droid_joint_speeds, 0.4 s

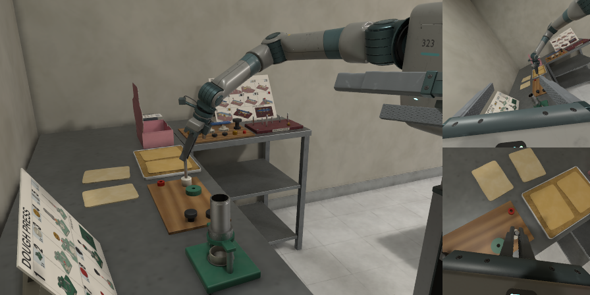R joints 78 79 -102 98 57 -56 -106, 568 -641 126, 33 -27 -90, -63 -78 0, 11. L joints 24 28 11 132 -79 77 -46, 489 150 477, 28 -96 -7, -87 -22 -44, 128. Torso joints 837. Base. Camera 885 560 583, -34 -88 -33, -93 36 -1

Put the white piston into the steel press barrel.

[0.08, 0.05, 0.05, 0.09, 0.06, -0.11, -0.11, 1.00, 0.00, 0.00, 0.00, 0.00, 0.00, 0.00, 0.00, 0.00, 0.000, 0.000, 0.000, 0.000]
